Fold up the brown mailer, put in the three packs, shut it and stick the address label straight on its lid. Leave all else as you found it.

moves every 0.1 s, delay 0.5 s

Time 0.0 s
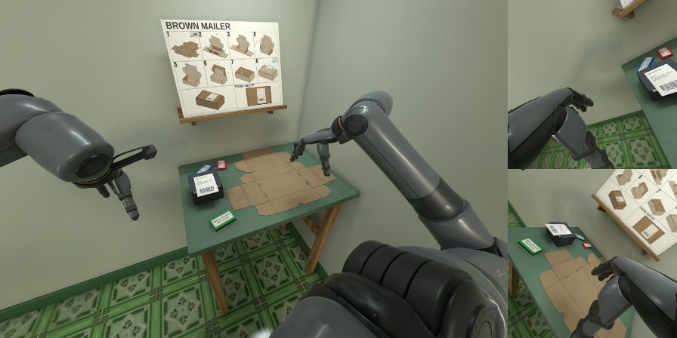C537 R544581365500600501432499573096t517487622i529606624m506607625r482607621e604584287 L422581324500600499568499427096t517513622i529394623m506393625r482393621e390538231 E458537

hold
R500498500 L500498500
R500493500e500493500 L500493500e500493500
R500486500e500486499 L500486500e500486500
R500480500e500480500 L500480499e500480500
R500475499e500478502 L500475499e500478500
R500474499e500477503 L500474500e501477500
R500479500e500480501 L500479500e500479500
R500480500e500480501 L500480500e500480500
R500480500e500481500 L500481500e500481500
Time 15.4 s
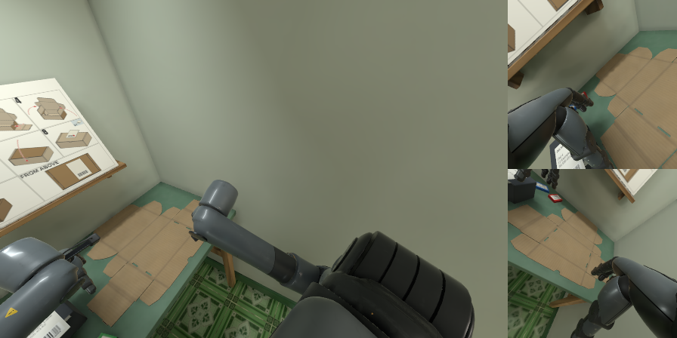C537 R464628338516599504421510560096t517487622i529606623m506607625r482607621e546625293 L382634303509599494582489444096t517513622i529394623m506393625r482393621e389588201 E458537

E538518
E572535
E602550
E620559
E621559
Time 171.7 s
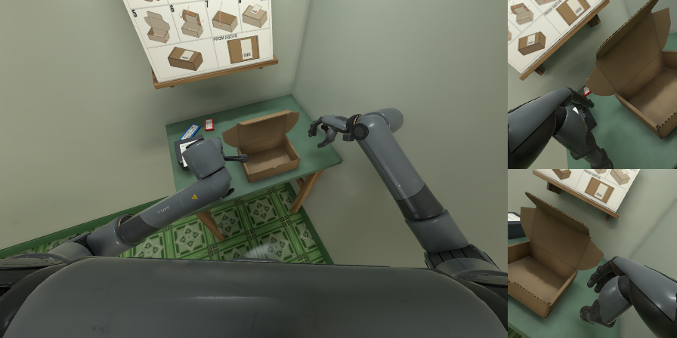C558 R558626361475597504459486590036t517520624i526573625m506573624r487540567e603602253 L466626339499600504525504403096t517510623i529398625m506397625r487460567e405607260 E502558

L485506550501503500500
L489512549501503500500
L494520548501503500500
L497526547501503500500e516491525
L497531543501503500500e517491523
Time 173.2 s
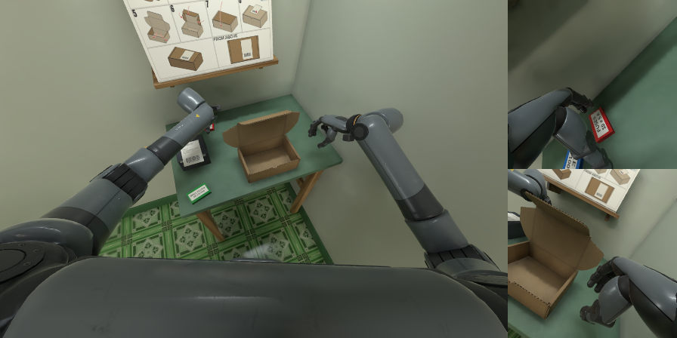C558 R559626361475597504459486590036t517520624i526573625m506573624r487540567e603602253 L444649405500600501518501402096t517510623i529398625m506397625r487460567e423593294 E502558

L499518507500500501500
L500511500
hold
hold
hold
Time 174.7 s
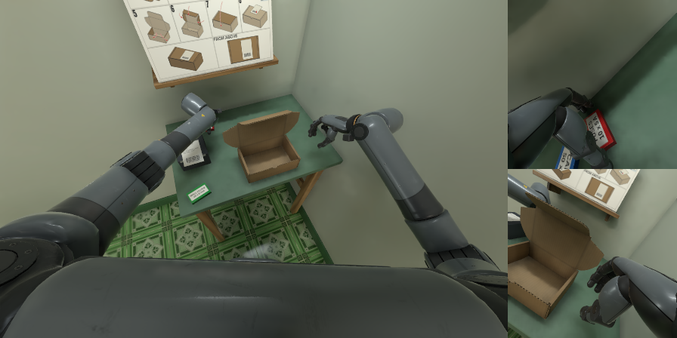C558 R559625361475597504459486590036t517520624i526573625m506573624r487540567e603602253 L443658412499600502517502401096t517510623i529398625m506397625r487460567e433589301 E502558

L500504499
L500505499
L499505499
L500500500
hold
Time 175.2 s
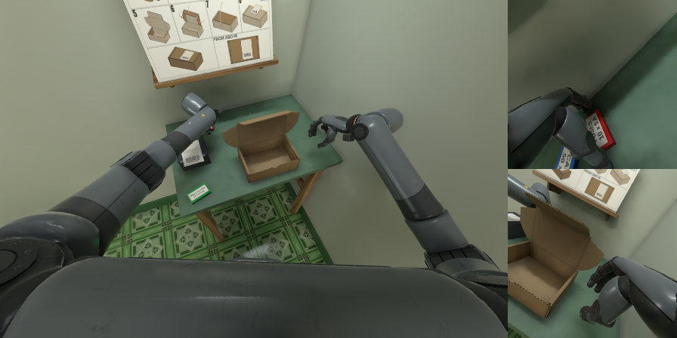C558 R559626361475597504459486590036t517520624i526573625m506573624r487540567e603602253 L443658412499600502517502401096t517510623i529398625m506397625r487460567e433589301 E502558

Lt500499500
hold
Lm500499500
hold
Lt500492501i500504500m500504500
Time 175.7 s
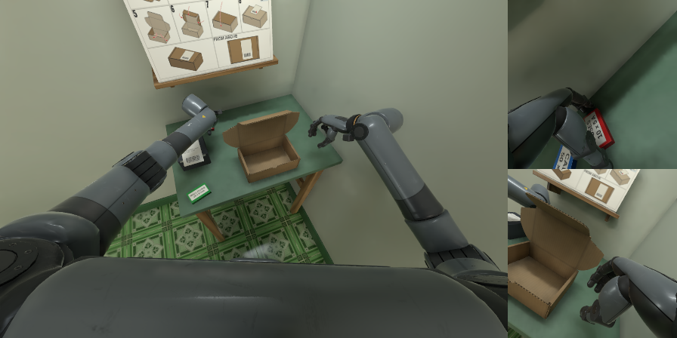C558 R559626361475597504459486590036t517520624i526573625m506573624r487540567e603602253 L443659412499600502517502401096t517510623i529398625m506397625r487460567e434589301 E502558

L500499500i500504500
Li500503500m500505500
L499499500t500495500i500499498m500505500
Lt500496500m500505500
Lt500496500m500505500
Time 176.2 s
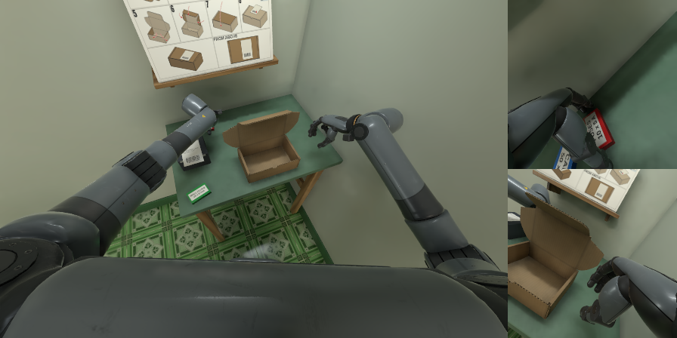C558 R559626361475597504459486590036t517520624i526573625m506573624r487540567e603602253 L443659412499600502517502401093t517507623i529399625m506397625r487460567e434589301 E502558

Lt500495500i500502499m500505500
Li499505500m500505500
Lt500495500i499506500m500505500
Lt500496500i499506500m500505500
Lt500501500i499506500m500500499
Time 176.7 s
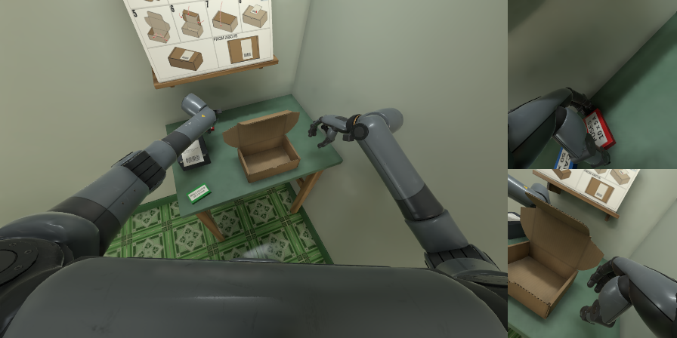C558 R559626361475597504459486590036t517520624i526573625m506573624r487540567e603602253 L443658412499600502517502401078t517499624i528403625m506406625r487460567e433589301 E502558

Lt500501500i499506500m500499500
Lt500495500i500502500m500502500
Lt501485500i500504501m500506500r500500497
Lt501478499i500507500m500510499
Li499509500r500500497
Li499511500m500510499r500500497
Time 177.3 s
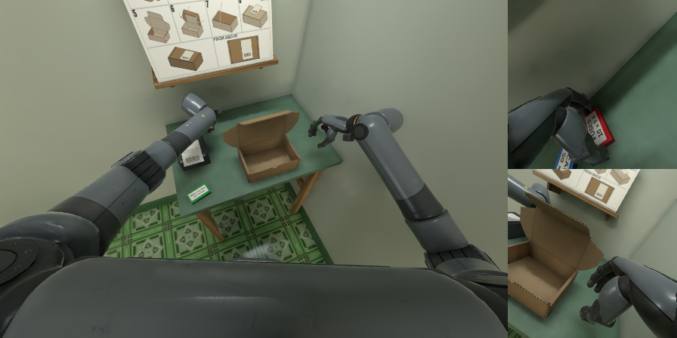C558 R559626361475597504459486590036t517520624i526573625m506573624r487540567e603602253 L443658412499600502517502401068t517496624i527412624m506411624r487460567e433589301 E502558

L500500500r500500497
L501487498i499510500r500500497
L502470494r500500497
L505461483500499499500
L509463469500498499500r500499498
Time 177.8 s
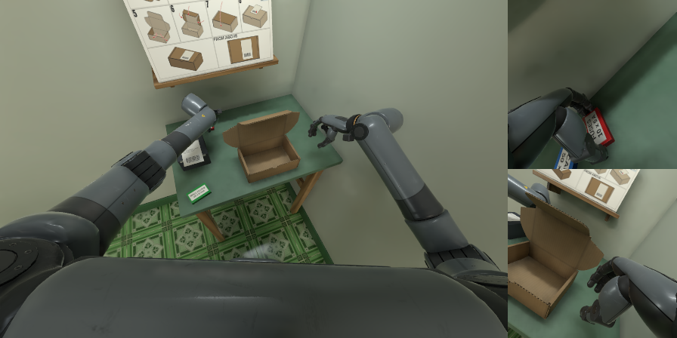C558 R559626361475597504459486590036t517520624i526573625m506573624r487540567e603602253 L443658412499600502517502401065t517493624i527412625m506412625r487460563e433589301 E502558

L510465461500497500500
L509467458499497500500
L506469456499497500500t502481499r500499498e475508476
L503470455499497499500e475506476
L503475453
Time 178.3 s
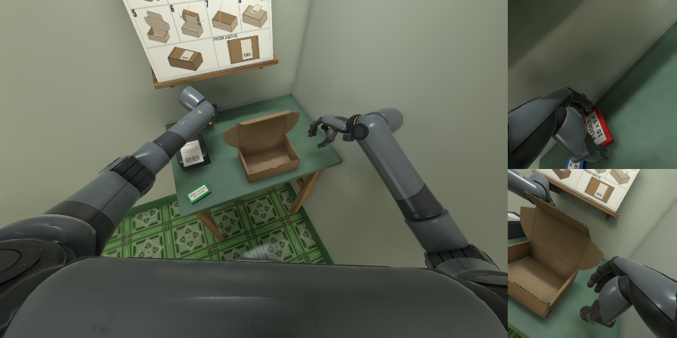C558 R559626361475597504459486590036t517520624i526573625m506573624r487540567e603602253 L445644405500600502518502402065t516493624i527412625m506412625r487459559e422593294 E502558

L505480452
L509488450
L512495449499501500500
L515501449499503501500
L517504449499503501500e491506472
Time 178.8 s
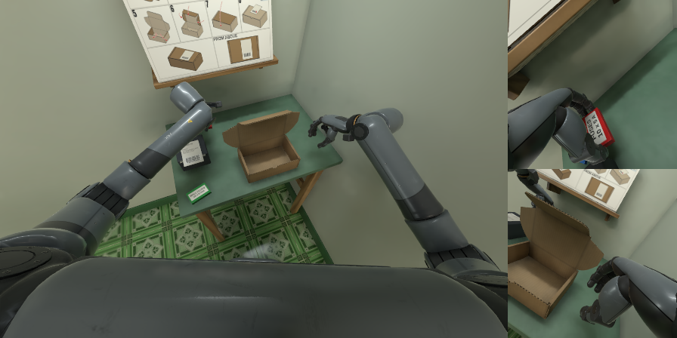C558 R559625361475597504459486590036t517520624i526573625m506573624r487540567e603602253 L449627381501600503523503403065t517493624i527412625m506412625r486458556e409599279 E502558

L521506452499505500500
L527508456499507500500
L534510462499510500500
L540511470499513500500
L543510483499515500500
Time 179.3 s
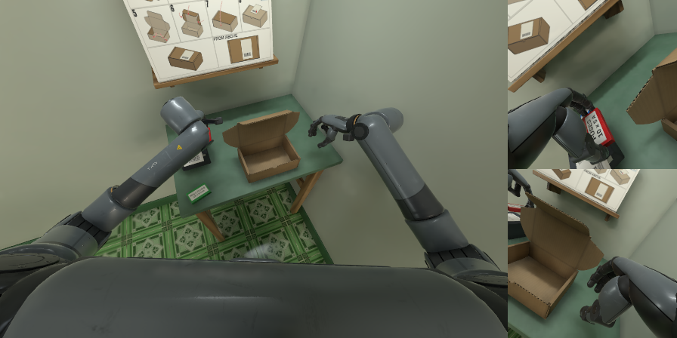C558 R559625361475597504459486590036t517520624i526573625m506573624r487540567e603602253 L455625357500600503521503402065t517493624i527412625m506412625r486458556e403604264 E502558

L545508497499516500500
L547506510499517500500
L549504518499519499500e520498534
L547505521500519499500e520495534
L542509522500518499500
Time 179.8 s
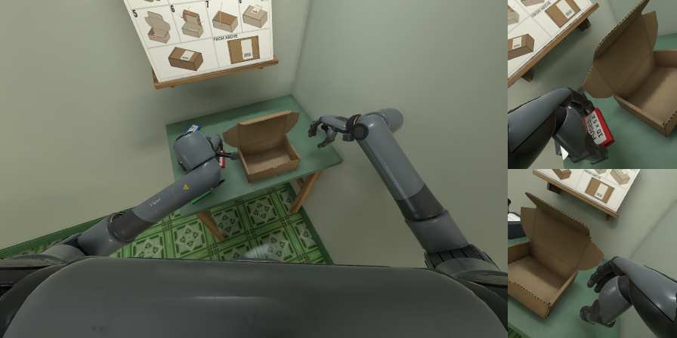C558 R559626361475597504459486590036t517520624i526573625m506573624r487540567e603602253 L472629336500600502503502400065t517493624i527412625m506412625r486458556e405607258 E502558

L532519521500516499500
L519531520500513499500
L508540515501508499500
L501543508501504499500
L498537502
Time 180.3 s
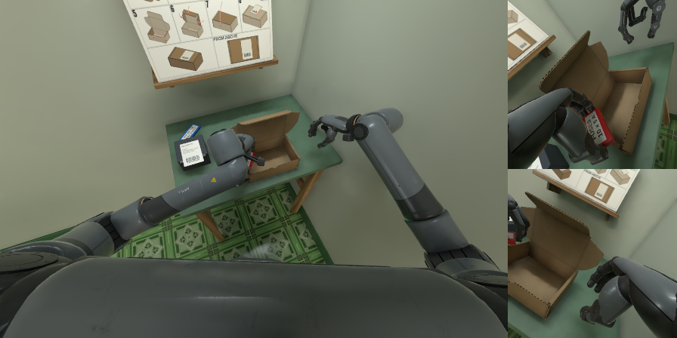C558 R558626361475597504459486590036t517520624i526573625m506573624r487540567e603602253 L497633343500600501470501405065t517493624i527412625m506412625r486458556e416606275 E502558

L498528501
L499517500
hold
L499501500
hold
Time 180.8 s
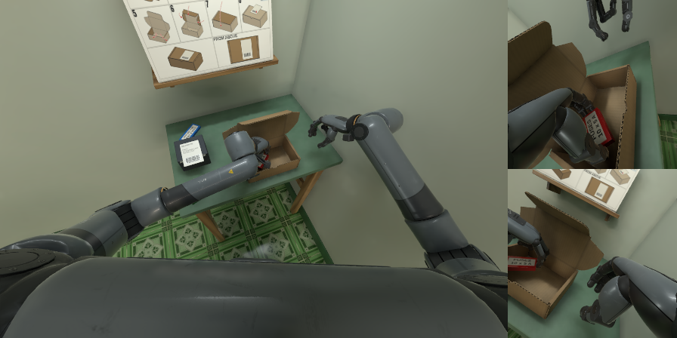C558 R559626361475597504459486590036t517520624i526573625m506573624r487540567e603602253 L505651351501600501454501411065t517493624i527412625m506412625r486458556e420608276 E502558

hold
hold
L500500500t502487499i500506500m500506499
L500501500t500497500i500501500m500501500
Lt500501500i500499500m500499500
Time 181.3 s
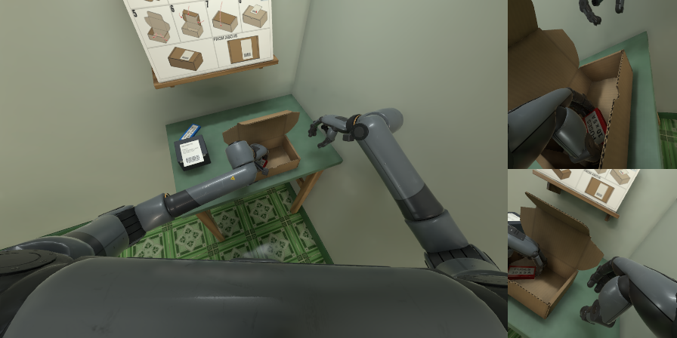C558 R559626361475597504459486590036t517520624i526573625m506573624r487540567e603602253 L504657351501600501454502411065t517493624i527412625m506412625r486458556e421609274 E502558

Lt500501500i500499500m500499500
Lt500502500i500498500m500498500
Lt500502500i500498500m500497500
Lt500505500i500496500m500496500r500501503
Lt500506500r500501505
Lr500502506
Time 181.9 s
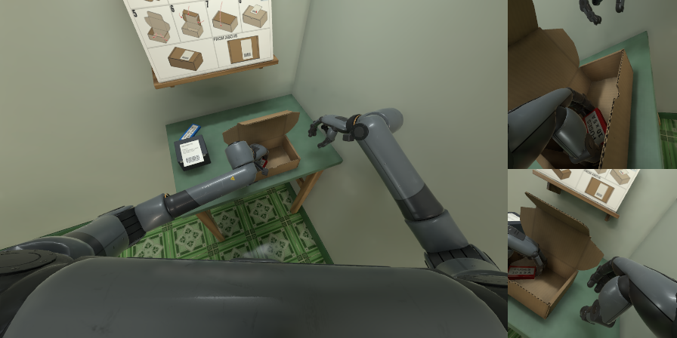C558 R559626361475597504459486590036t517520624i526573625m506573624r487540567e603602253 L504658351501600501454502411069t517495624i527410625m506410625r486458556e421609274 E502558

L500496500t500501500r500501506
L501478500r500500505
L502459499500499500500e495492510
L500453494500495500500r500500502e495493509
L495457490500491500500
L491466487499487500500
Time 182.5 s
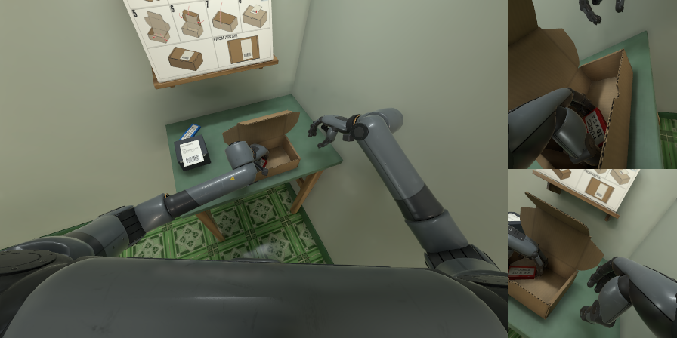C558 R559626361475597504459486590036t517520624i526573625m506573624r487540567e603602253 L504657351501600501454502411079t517502624i528406625m506406625r487460563e421608274 E502558

L487476485499483500500
L484487488500481500500
L481495491500481501500
L480499492499482501500
L480500492499482500500
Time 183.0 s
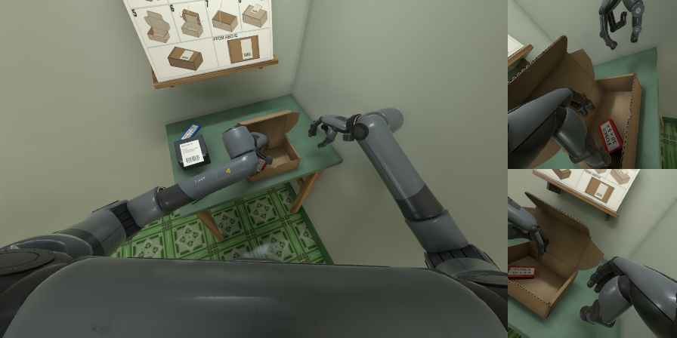C558 R559625361475597504459486590036t517520624i526573625m506573624r487540567e603602253 L503636347502600502466502406078t517501624i528406625m506406625r487460567e419607276 E502558

L480500492500481500500
L479500493500481501500
L479500493500482501500e500503491
L478500491499483500500e498503490
L473501489499484500500e495503486
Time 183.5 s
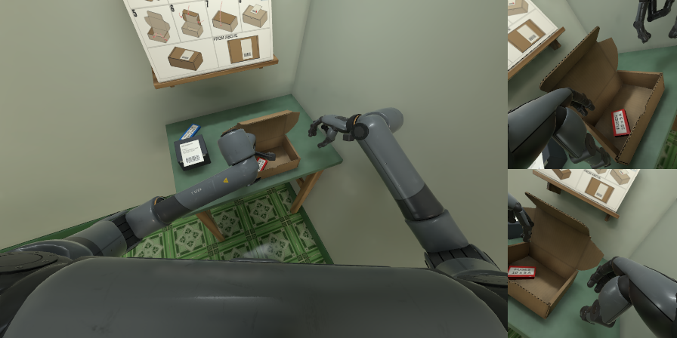C558 R559625361475597504459486590036t517520624i526573625m506573624r487540567e603602253 L493632342501600502500502400078t517501624i528406625m506406625r487460567e419610270 E502558

L468501486500485501500
L463501483500487501500
L459502481500489500500
L456502479500491500500
L454503478500492501500e472490464
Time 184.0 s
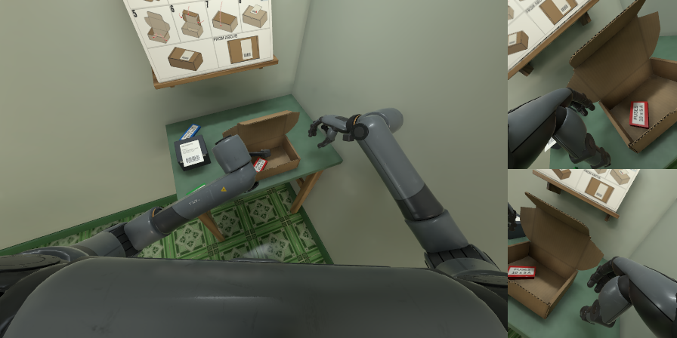C558 R559626361475597504459486590036t517520624i526573625m506573624r487540567e603602253 L481632337501600501532501405078t517501624i528406625m506406625r487460567e419613263 E502558

L457508479499492501500e474488464
L462514481499492500500e480488465
L473526487500492500500e488492471
L484534492500492501500e496497480
L493524496
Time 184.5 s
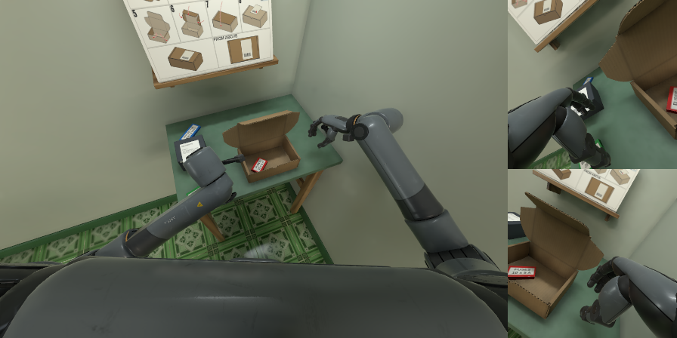C558 R559626361475597504459486590036t517520624i526573625m506573624r487540567e603602253 L456633325500600502552502415078t517501624i528406625m506406625r487460567e407611246 E502558

L498509499
hold
hold
L500516499
L500531498
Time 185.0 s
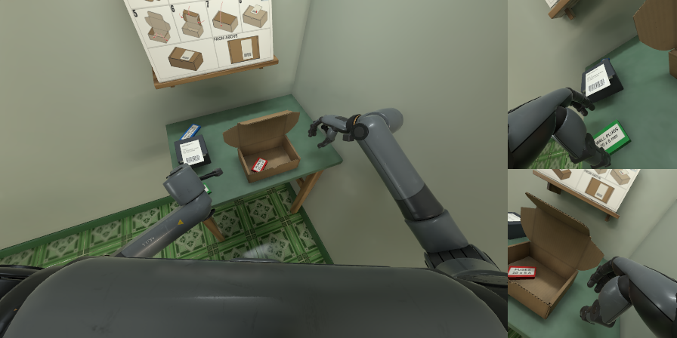C558 R559626361475597504459486590036t517520624i526573625m506573624r487540567e603602253 L445645320500600502562501421078t517501624i528406625m506406625r487460567e402608232 E502558

L500530498
L500521499
L500511500
hold
hold
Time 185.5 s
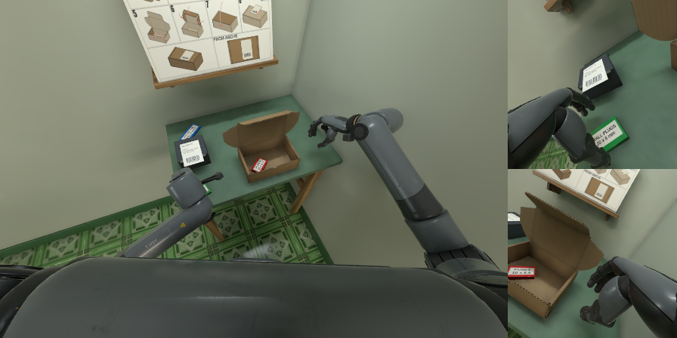C558 R559626361475597504459486590036t517520624i526573625m506573624r487540567e603602253 L445653319499600501562501421078t517501624i528406625m506406625r487460567e402608231 E502558

hold
L500501500
L500503500
L500505500
L500505500
L500500500
hold
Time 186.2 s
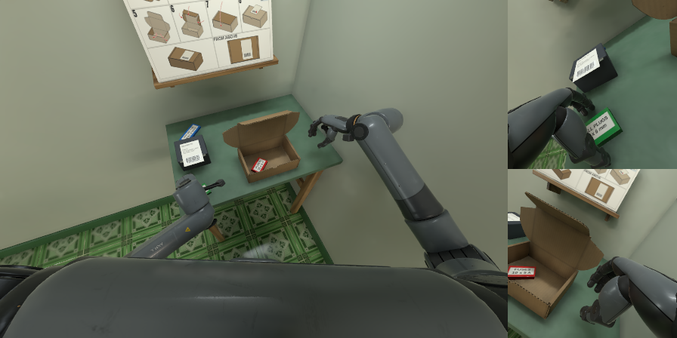C558 R559626361475597504459486590036t517520624i526573625m506573624r487540567e603602253 L445657319499600501562502421078t517501624i528406625m506406625r487460567e403608230 E502558

Lt500499500
hold
L500500499
hold
Lt500497500i500502500m500502500
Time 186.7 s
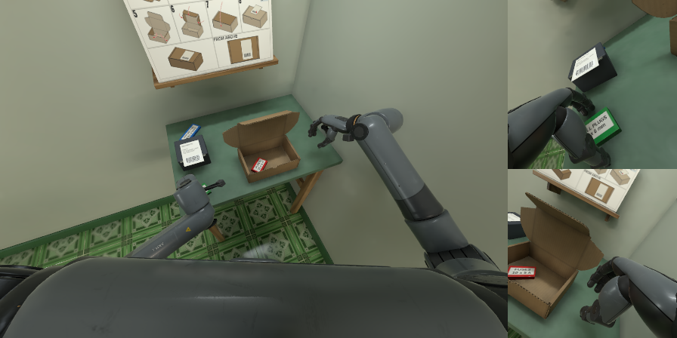C558 R559626361475597504459486590036t517520624i526573625m506573624r487540567e603602253 L445658320500600501561501421079t517501624i528406625m506406625r487460567e403608230 E502558

L499499500t500495500i500505500m500505500
Lt500495500i500505500m500505500
Lt500495500i500505500m500505500
Lt500495500i499505500m500505500
Lt500495500i500505500m500505500
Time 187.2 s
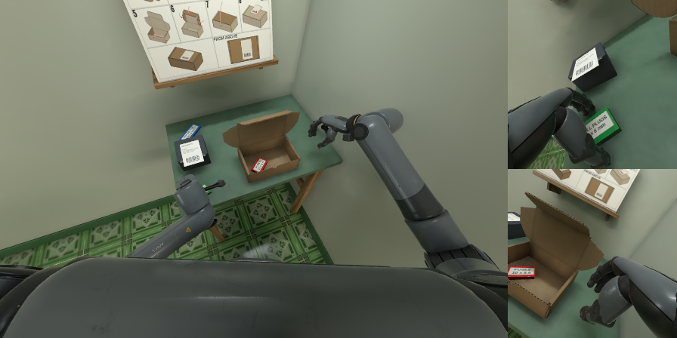C558 R559626361475597504459486590036t517520624i526573625m506573624r487540567e603602253 L445658319499600501562501421077t517500623i528407625m506406625r487460567e403608230 E502558

Lt500495500i500505500m500505500
Lt500495500i500505500m500505500
Lt500496500i500505500m500505500
Lt500496500i500505500m500505500
Lt500496500i500505500m500505500
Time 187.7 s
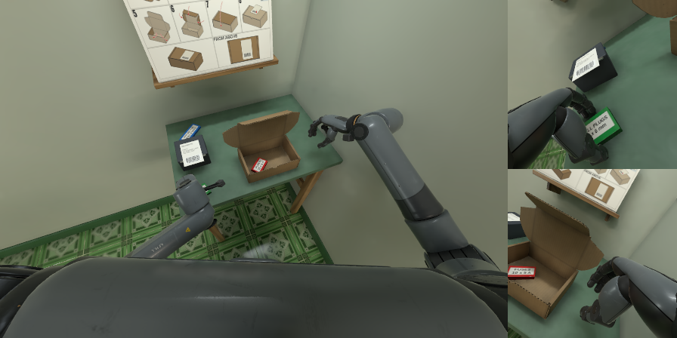C558 R559626361475597504459486590036t517520624i526573625m506573624r487540567e603602253 L445658319499600501562502421059t517491623i527416625m506415625r487460567e403608230 E502558

Lt500496500i500505500m500505500
Lt500499500i500501500m500501500
Lt500491499i500503499m500503499r500500499
Lt501484498i500506499m500506498r500500497
Lt501481497i499508499m500508498
